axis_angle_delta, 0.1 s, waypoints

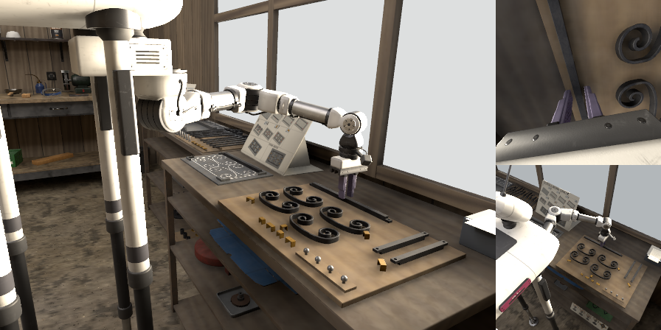R 756 -172 39, 0 1 -100, -100 1 0, 24. Base. Camera -26 -930 434, 47 84 -28, 87 -49 1

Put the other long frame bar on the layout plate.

position: 0.1 -0.1 -0.9; rotation: -0.34 -0.47 0.81 0.6
base: 0.1 -0.1 0.0
